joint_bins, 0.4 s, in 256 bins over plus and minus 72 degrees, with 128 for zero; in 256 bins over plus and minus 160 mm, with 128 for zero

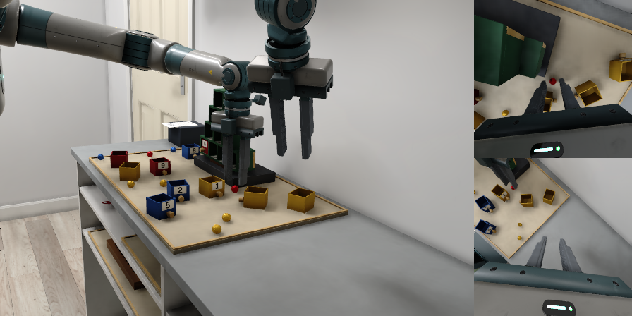R joints -28 139 -8 113 -31 20 -40, 562 -439 207, 31 22 -93, 58 -82 0, 34. L joints 80 -2 -94 68 -99 83 96, 634 -116 47, 0 0 -100, 42 -91 0, 34. Torso joints 698. Base. Camera 85 -1043 395, 49 83 -26, 86 -50 3

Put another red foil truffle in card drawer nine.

128 128 128 128 128 128 128 68 127 128 127 127 127 127 127 69 128 128 128 128
